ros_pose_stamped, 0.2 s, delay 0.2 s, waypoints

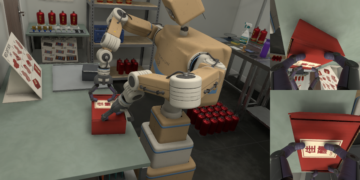R 409 5 76, 4 18 -98, -99 13 -1, 48, tips 0 -33 130, 0 31 131. L 392 137 76, 24 -48 -84, 90 44 1, 46, tips 0 31 129, 0 -32 131. Base. Camera 595 970 685, -30 -83 -47, -95 29 10
right_pose: {position: {x: 0.4094, y: 0.0046, z: 0.0761}, orientation: {x: -0.658, y: 0.748, z: 0.055, w: 0.072}}
right_gripper: {position: 0.0482}
right_thumb: {thumb_x: 0.0000, thumb_y: -0.0334, thumb_z: 0.1297}
right_index: {index_x: 0.0000, index_y: 0.0314, index_z: 0.1307}
left_pose: {position: {x: 0.3924, y: 0.1375, z: 0.0764}, orientation: {x: 0.510, y: 0.813, z: -0.146, w: 0.238}}
left_gripper: {position: 0.0465}
left_thumb: {thumb_x: 0.0000, thumb_y: 0.0312, thumb_z: 0.1295}
left_index: {index_x: 0.0000, index_y: -0.0319, index_z: 0.1307}
base: {forward: 0.0000, left: 0.0000, turn_left: 0.000}

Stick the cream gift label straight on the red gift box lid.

right_pose: {position: {x: 0.3967, y: -0.0152, z: 0.0927}, orientation: {x: -0.658, y: 0.748, z: 0.057, w: 0.064}}
right_gripper: {position: 0.0539}
right_thumb: {thumb_x: 0.0000, thumb_y: -0.0373, thumb_z: 0.1327}
right_index: {index_x: 0.0000, index_y: 0.0335, index_z: 0.1317}
left_pose: {position: {x: 0.3795, y: 0.1549, z: 0.0948}, orientation: {x: 0.511, y: 0.814, z: -0.145, w: 0.234}}
left_gripper: {position: 0.0522}
left_thumb: {thumb_x: 0.0000, thumb_y: 0.0337, thumb_z: 0.1317}
left_index: {index_x: 0.0000, index_y: -0.0343, index_z: 0.1314}
base: {forward: 0.0001, left: -0.0003, turn_left: 0.000}
